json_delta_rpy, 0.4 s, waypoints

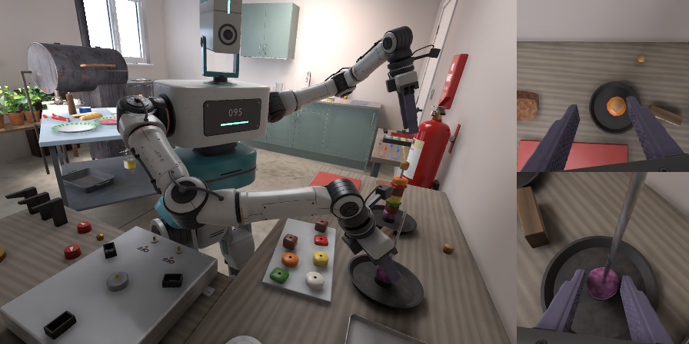R 610 115 54, 26 56 -79, 90 -43 0, 49. L 472 438 334, 32 20 -93, 54 -84 0, 65. Base. Camera 762 -461 490, -68 63 -39, 66 75 6

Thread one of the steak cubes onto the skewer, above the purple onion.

{"right": {"position": {"x": -62.2, "y": -38.0, "z": 34.9}, "rotation": {"roll": 0.1, "pitch": 0.0, "yaw": 7.8}}, "left": {"position": {"x": -0.3, "y": -0.3, "z": 0.3}}, "base": {"forward": -0.2, "left": 0.0, "turn_left": 0.0}}
